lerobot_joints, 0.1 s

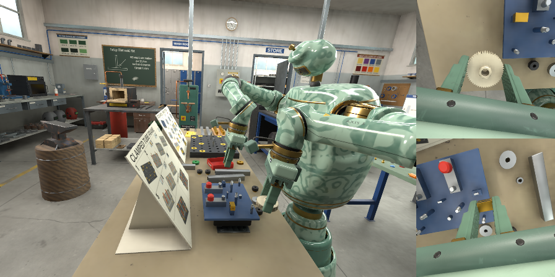R joints 117 -3 -105 97 -110 88 -107, 419 80 988, 19 0 -98, -1 -100 0, 21. L joints 110 84 -99 140 116 -100 71, 360 323 987, 18 -4 -98, -26 -97 -1, 51. Torso joints 301. Base. Camera 557 733 1264, -9 -96 -27, -100 8 5
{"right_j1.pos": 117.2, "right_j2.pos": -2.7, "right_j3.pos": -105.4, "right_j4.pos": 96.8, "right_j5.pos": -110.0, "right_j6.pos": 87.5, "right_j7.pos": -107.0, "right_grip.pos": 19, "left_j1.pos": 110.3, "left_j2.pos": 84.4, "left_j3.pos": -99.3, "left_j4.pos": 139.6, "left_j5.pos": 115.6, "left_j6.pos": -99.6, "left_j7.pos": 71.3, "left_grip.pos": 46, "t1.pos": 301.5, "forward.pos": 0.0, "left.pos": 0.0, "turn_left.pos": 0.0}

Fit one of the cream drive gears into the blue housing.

{"right_j1.pos": 115.3, "right_j2.pos": -5.1, "right_j3.pos": -106.3, "right_j4.pos": 94.3, "right_j5.pos": -111.0, "right_j6.pos": 86.0, "right_j7.pos": -106.4, "right_grip.pos": 0, "left_j1.pos": 110.3, "left_j2.pos": 84.3, "left_j3.pos": -99.3, "left_j4.pos": 139.6, "left_j5.pos": 115.7, "left_j6.pos": -99.5, "left_j7.pos": 71.3, "left_grip.pos": 37, "t1.pos": 301.5, "forward.pos": 0.0, "left.pos": 0.0, "turn_left.pos": 0.0}
